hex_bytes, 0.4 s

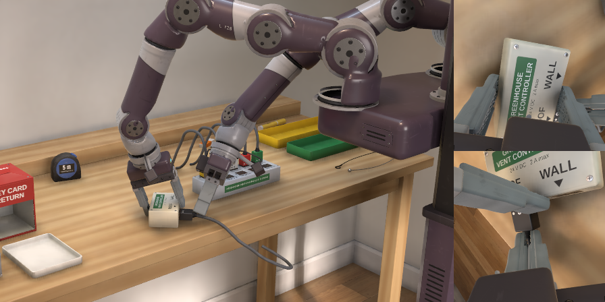R -41 681 1555, -36 81 -47, -1 50 87, 5. L -124 680 1572, 28 94 21, 96 -28 -1, 70. Camera 715, 1 33 94, 100 -3 0

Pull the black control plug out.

7F97FC7F780D8027F38AE7FE7FD8057F87FA7F75AB
